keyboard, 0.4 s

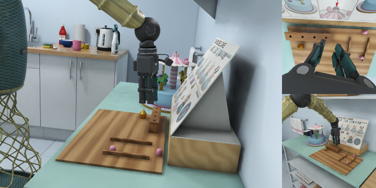R 47 266 985, 10 99 -3, -36 0 -93, 32. Base. Camera 1244, 2 25 97, 100 -8 0

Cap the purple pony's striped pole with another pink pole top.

> d10 f35 s90 i1 q4 j3
